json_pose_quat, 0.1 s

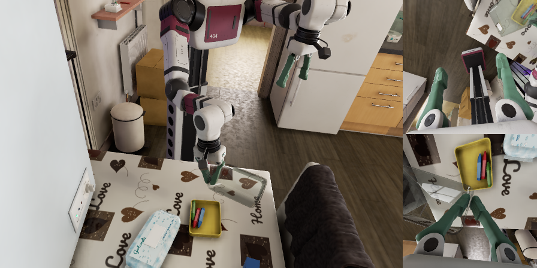R 540 -359 135, 20 4 -98, -89 -42 -19, 2. L 527 -57 406, 0 0 -100, 0 -100 0, 100. Camera 942 -767 739, -60 52 -60, 60 80 9
{"right": {"position": [0.540, -0.359, 0.135], "rotation": [0.069, -0.839, 0.535, -0.073], "gripper": 0.002}, "left": {"position": [0.527, -0.057, 0.406], "rotation": [0.001, -1.000, 0.000, 0.002], "gripper": 0.100}}

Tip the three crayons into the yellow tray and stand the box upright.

{"right": {"position": [0.546, -0.348, 0.148], "rotation": [0.039, -0.889, 0.435, -0.140], "gripper": 0.000}, "left": {"position": [0.526, -0.057, 0.407], "rotation": [0.001, -1.000, 0.000, 0.001]}}
